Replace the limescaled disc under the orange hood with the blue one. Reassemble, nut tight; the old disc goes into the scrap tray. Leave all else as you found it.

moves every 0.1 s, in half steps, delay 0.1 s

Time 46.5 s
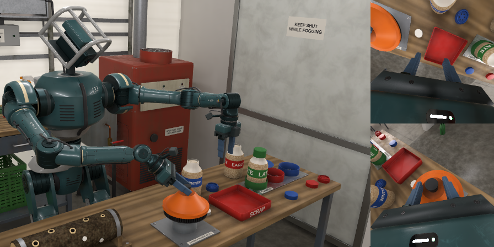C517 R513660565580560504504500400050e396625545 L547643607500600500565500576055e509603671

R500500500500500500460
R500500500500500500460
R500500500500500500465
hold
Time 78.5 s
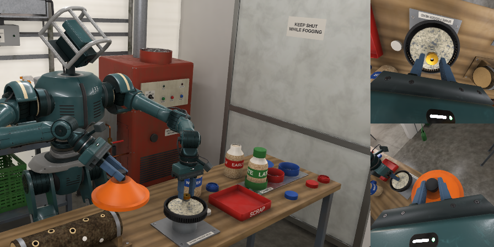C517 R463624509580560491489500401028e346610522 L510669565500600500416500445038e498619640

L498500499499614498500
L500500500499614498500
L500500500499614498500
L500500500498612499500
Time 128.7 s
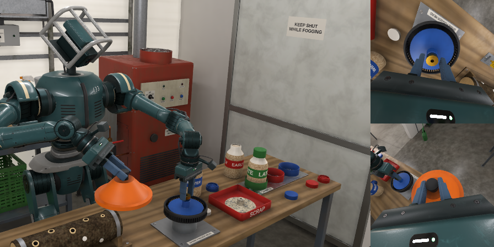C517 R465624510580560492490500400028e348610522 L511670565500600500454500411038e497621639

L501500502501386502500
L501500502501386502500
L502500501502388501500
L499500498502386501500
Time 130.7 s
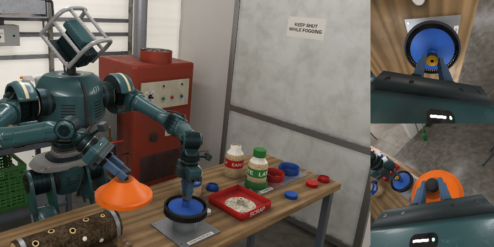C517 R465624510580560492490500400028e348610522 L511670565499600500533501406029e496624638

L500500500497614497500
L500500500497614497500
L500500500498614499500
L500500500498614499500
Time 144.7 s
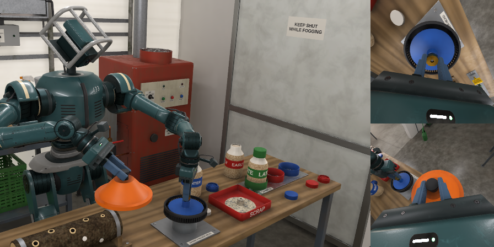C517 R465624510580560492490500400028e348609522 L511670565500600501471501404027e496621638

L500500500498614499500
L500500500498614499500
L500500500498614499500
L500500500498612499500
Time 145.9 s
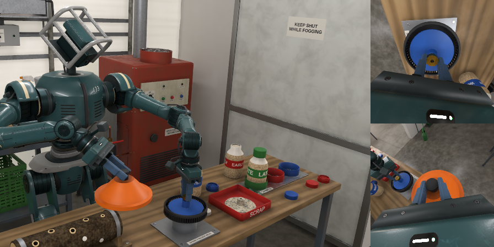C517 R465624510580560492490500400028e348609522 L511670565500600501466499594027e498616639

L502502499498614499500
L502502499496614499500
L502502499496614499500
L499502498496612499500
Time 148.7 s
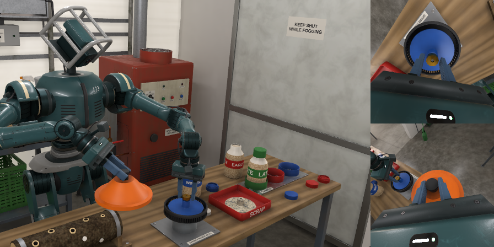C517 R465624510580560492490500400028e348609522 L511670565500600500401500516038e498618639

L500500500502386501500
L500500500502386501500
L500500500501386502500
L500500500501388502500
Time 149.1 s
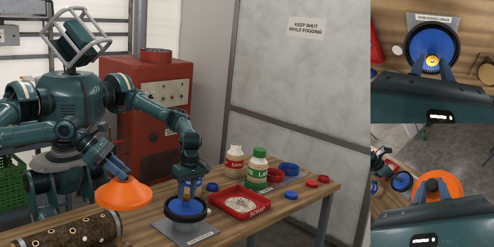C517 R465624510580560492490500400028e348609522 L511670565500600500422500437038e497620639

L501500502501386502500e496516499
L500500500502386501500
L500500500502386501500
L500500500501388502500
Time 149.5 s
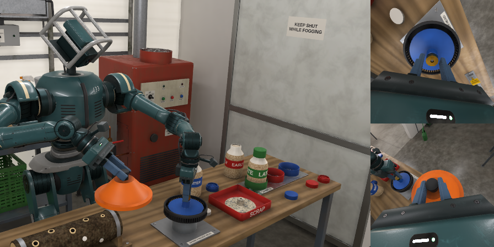C517 R465624510580560492490500400028e348610522 L511670565500600500495500400038e496622638

L500500500500386500500
L500500500501386502500
L500500500501388502500
L500500500502394501500
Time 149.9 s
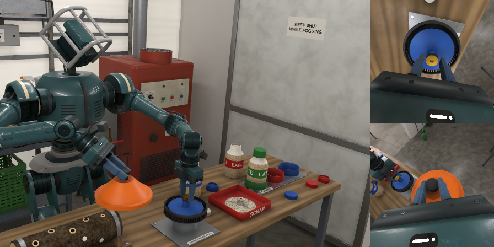C517 R465624510580560492490500400028e348609522 L511670565500600500570500429038e496624638

L500500500502432501500
L500500500500474500500
hold
L500498500500500500462
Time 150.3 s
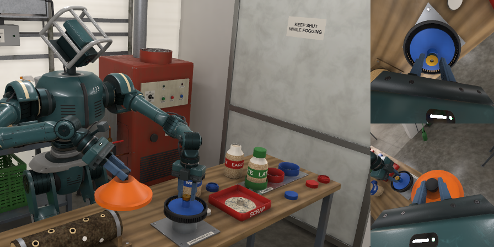C517 R465624510580560492490500400028e348609522 L511670565500600500593500463038e495626638

hold
L500500500
hold
L502500499500508500500
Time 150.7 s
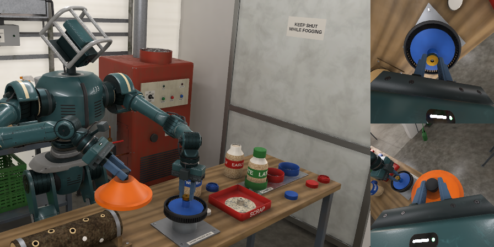C517 R465624510580560492490500400028e348609522 L510670565500600500593500463028e495625638

L502500499499544498500
L502500499498582499500
L502500499498602499500
L502500499498606499500
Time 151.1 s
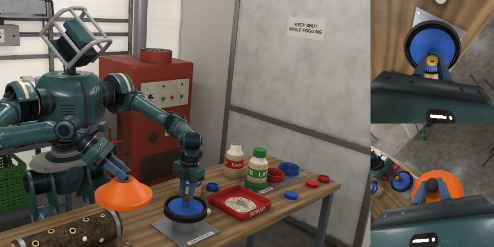C517 R465624510580560492490500400028e348609522 L510670565499600501571501430027e495624638

L500502500497606497500
L500502500497606497500
L500502500498606499500
L500502500498606499500
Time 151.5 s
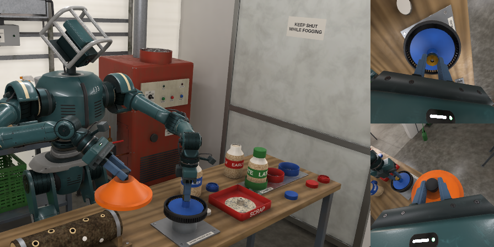C517 R465624510580560492490500400028e348609522 L511670565500600501500501400027e496622638

L500502500496606499500
L500502500496606499500
L500502500498606499500e502498501
L500502500498606499500
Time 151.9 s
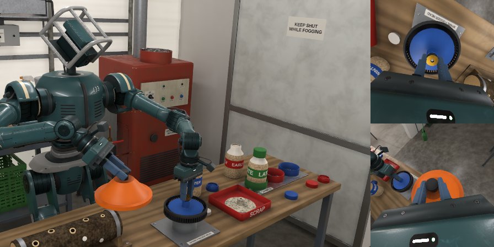C517 R465624510580560492490500400028e348609522 L511670565500600501430501428027e497620639

L500502500498606499500
L500502500498606499500
L500502500498606499500
L500502500498606499500
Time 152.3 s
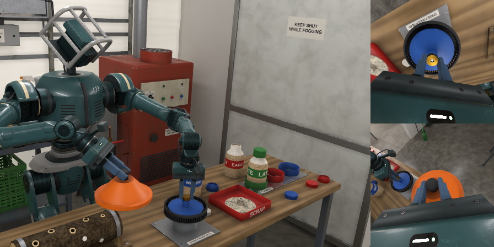C517 R465624510580560492490500400028e348609522 L511670565500600501400500498027e498619639

L500502500498606499500
L500502500498606499500
L500502500498606499500
L500502500498606499500
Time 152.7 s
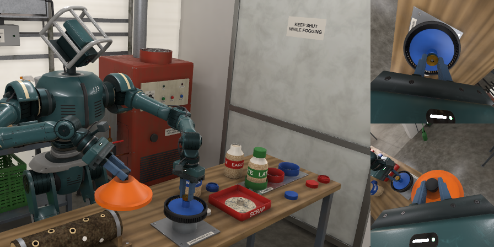C517 R465624510580560492490500400028e348609522 L511670565500600500427499569027e498617639

L500502500497606497500
L500502500497606497500
L500502500498606499500
L500502500498600499500
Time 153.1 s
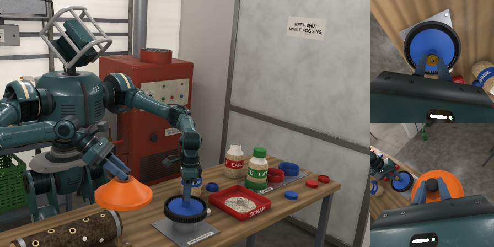C517 R465624510580560492490500400028e348609522 L511670565500600501497499600027e499615639

L500502500498562499500
L500502500498526501500
hold
hold
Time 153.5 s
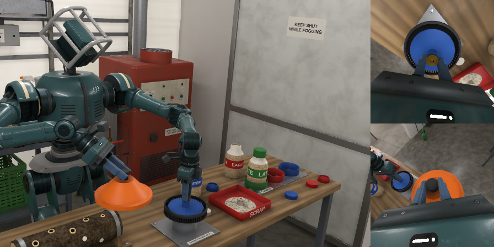C517 R465624510580560492490500400028e348609522 L511670565500600500532500595028e499615639

L500502500500504500518
hold
hold
hold
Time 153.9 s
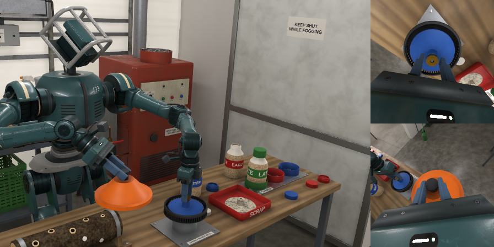C517 R465624510580560492490500400028e348609522 L511671565500600500533500594038e499615639

L500496500
L500486500
L500472500
L504454505500496500500
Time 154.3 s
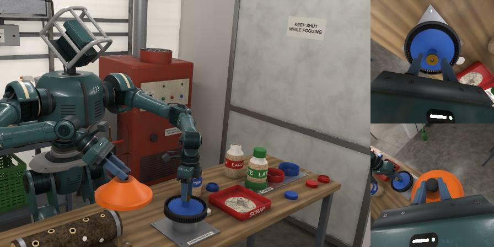C517 R465624510580560492490500400028e348609522 L511669565500600500534500594046e499614639

R501500502 L512442513500492500500
R510504512 L526448526500482500500
R522508525500498500500 L536462539500472500500
R538514545500496500500 L548472551500466500500
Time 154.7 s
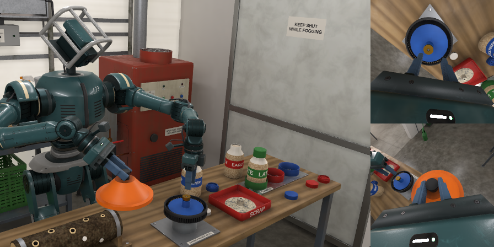C517 R466624511580560492490500400028e349610522 L515658569500600500524500597046e501610642

R553520562500496500500 L553476555500464500500
R563526574500496500500 L556476557500462500500
R566526579500494500500 L553476555500460500500
R566526579500494500500 L551476556502462501500
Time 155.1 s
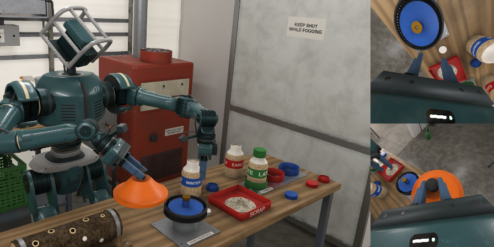C517 R478629525580560495493500400028e358611523 L526653581500600499497501600046e505607652

R566526579500494500500 L551478556501462502500
R568526578500494500500 L553478553500462500500
R568526578500494500500e570506528 L553478553500462500500
R566526579500496500500 L553478553500464500500
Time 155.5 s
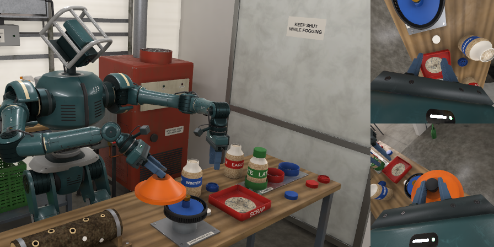C517 R492635542580560498498500400028e373614528 L537648593500600500469500595046e508605660

R566526579499496498500 L553478555502462499500
R563528575500494500500 L551478554502462499500
R556532565500494500500 L548478551500466500500
R544540550500496500500 L536484538500474500500
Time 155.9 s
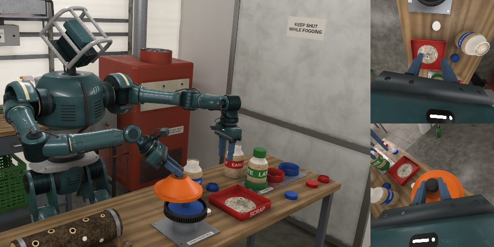C517 R505640556580560501501500400028e389616536 L547644603500600500446500584046e509603666

R531548537499496498500 L521490523500484500500
R518552520500496500500 L509496510
R509552508 L503498503500498500500
R503546503
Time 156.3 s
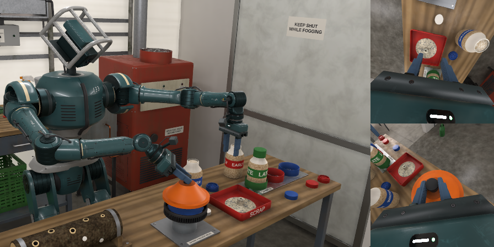C517 R512651565580560504505500400028e396621542 L552641609500600500436500577046e509602668

R500536500
R498528501
R498522501
R500514500
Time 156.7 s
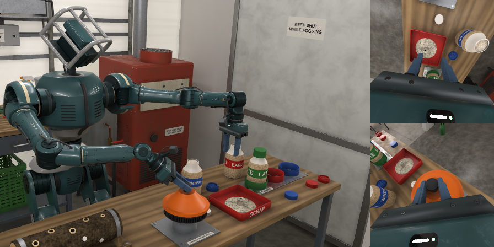C517 R513659565580560504505500400028e396625544 L552641609500600500435500576046e509602669

R500508500
hold
hold
R500506500500500500522
hold
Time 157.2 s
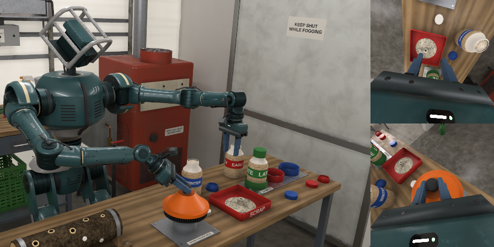C517 R513660565580560504505500400028e396626544 L552641609500600500435500576046e509602668

hold
hold
hold
hold
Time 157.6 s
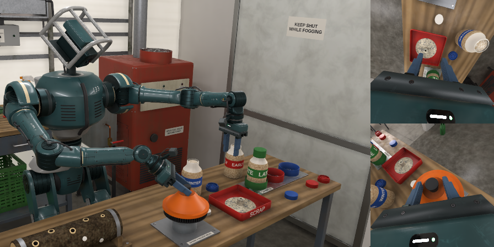C517 R513660565580560504505500400050e396627545 L552641609500600500435500576046e509602668

R498498499
R496488499
R491470498
R484450496e488472481
R472442489500502500530e480468473
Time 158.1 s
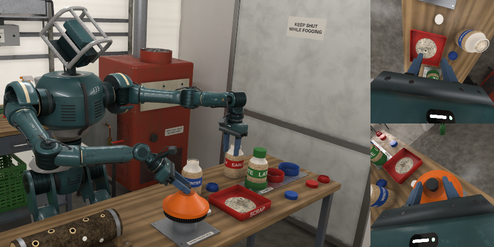C517 R512657565580560504505500400050e395625543 L552641609500600500435500576046e509602668

R461440480500504500500
R448450465500508500500
R438456451500512500500
R430462443500514500500
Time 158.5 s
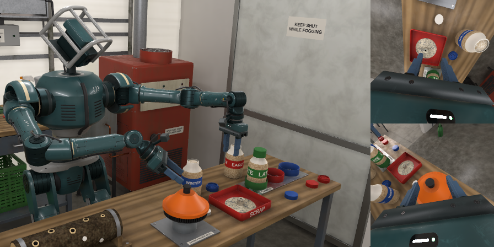C517 R503645561580560501501500400072e388620536 L552641609500600500435500576046e509601669

R429462441502514499500
R430466443502514499500
R434468444501514502500e438480472
R445474453501512502500e450478479
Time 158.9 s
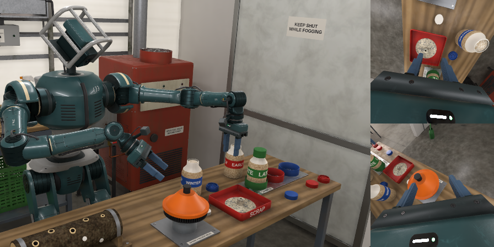C517 R488637548580559493491500400080e374617529 L552641609500600500435500576046e509601669

R462480469500508500500
R481490485500504500500
R494496493
hold
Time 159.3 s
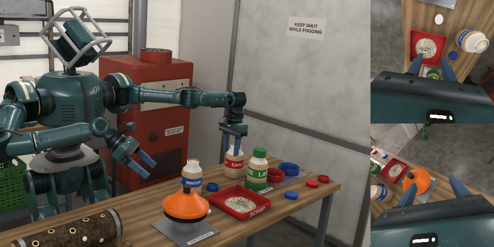C517 R480633541579559488485500401080e365614525 L552641609500600500435500576046e509602669

hold
hold
hold
hold
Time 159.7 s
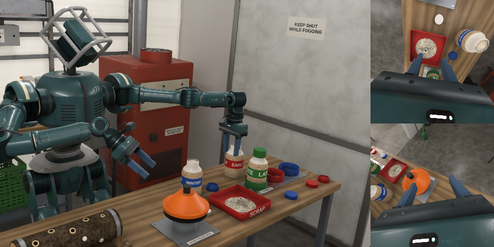C517 R479633541579560488484500401080e365614525 L552641609500600500435500576046e509602669

hold
hold
hold
hold
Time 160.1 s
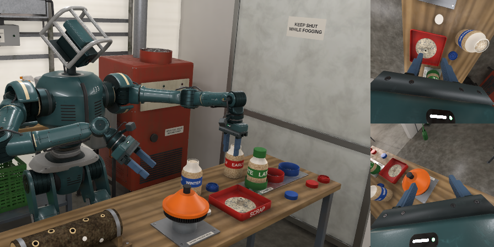C517 R479633541579560488484500401080e365614525 L552641609500600500435500576046e509602668

done
